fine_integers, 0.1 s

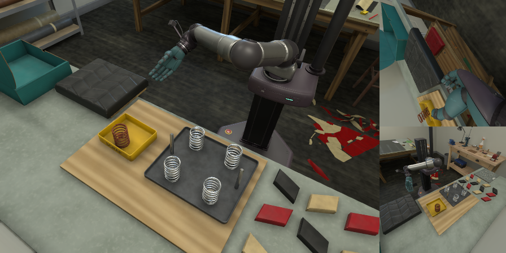R 363 -447 82, 100 -6 3, 0 -52 -86, 72, tips 15 3 125, 21 90 126, 4 90 125, -12 91 122, -27 92 108. Base. Camera 1114 38 689, -63 -27 -73, -43 90 4
36262,-44667,8235,-15489,9435,-16628,7169,1468,343,12452,2109,9018,12575,366,9006,12532,-1245,9091,12187,-2709,9220,10809,0,0,0

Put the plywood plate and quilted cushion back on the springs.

34320,-49583,7207,-13152,10622,-16662,7179,1471,316,12449,2104,9037,12573,440,8991,12595,-1241,9110,12186,-2710,9248,10837,14,-4,0
